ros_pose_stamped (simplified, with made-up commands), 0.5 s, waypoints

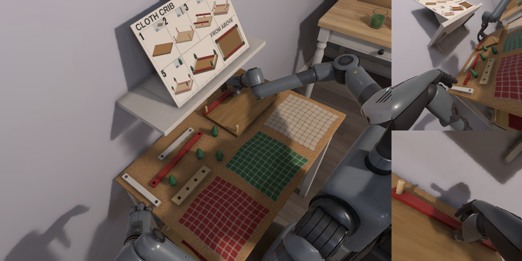R 736 -234 38, 13 0 -99, 98 -15 12, 39, tips 16 39 124, 28 95 124, 6 94 124, -13 38 60. L 481 487 147, 21 -16 -97, -77 58 -26, 96, tips 17 13 122, 29 -106 123, 6 -107 125, -18 -107 121. Base. Camera 64 584 1058, 49 -41 -77, -72 -69 -9
right_pose: {position: {x: 0.7358, y: -0.2339, z: 0.0385}, orientation: {x: 0.755, y: 0.652, z: 0.046, w: 0.043}}
right_gripper: {position: 0.0390}
right_thumb: {thumb_x: 0.0162, thumb_y: 0.0392, thumb_z: 0.1244}
right_index: {index_x: 0.0280, index_y: 0.0955, index_z: 0.1244}
right_middle: {middle_x: 0.0056, middle_y: 0.0941, middle_z: 0.1244}
right_ring: {ring_x: -0.0130, ring_y: 0.0379, ring_z: 0.0595}
left_pose: {position: {x: 0.4814, y: 0.4869, z: 0.1473}, orientation: {x: -0.444, y: 0.886, z: -0.118, w: 0.057}}
left_gripper: {position: 0.0960}
left_thumb: {thumb_x: 0.0169, thumb_y: 0.0126, thumb_z: 0.1220}
left_index: {index_x: 0.0291, index_y: -0.1060, index_z: 0.1235}
left_middle: {middle_x: 0.0056, middle_y: -0.1069, middle_z: 0.1246}
left_ring: {ring_x: -0.0180, ring_y: -0.1070, ring_z: 0.1210}
base: {forward: 0.0000, left: 0.0000, turn_left: 0.000}

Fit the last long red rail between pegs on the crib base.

right_pose: {position: {x: 0.7038, y: -0.2059, z: 0.0707}, orientation: {x: 0.755, y: 0.653, z: 0.044, w: 0.040}}
right_gripper: {position: 0.0471}
right_thumb: {thumb_x: 0.0148, thumb_y: 0.0310, thumb_z: 0.1262}
right_index: {index_x: 0.0281, index_y: 0.0954, index_z: 0.1244}
right_middle: {middle_x: 0.0056, middle_y: 0.0951, middle_z: 0.1244}
right_ring: {ring_x: -0.0131, ring_y: 0.0382, ring_z: 0.0601}
left_pose: {position: {x: 0.4826, y: 0.4872, z: 0.1470}, orientation: {x: -0.447, y: 0.885, z: -0.118, w: 0.054}}
base: {forward: 0.0000, left: 0.0000, turn_left: 0.002}
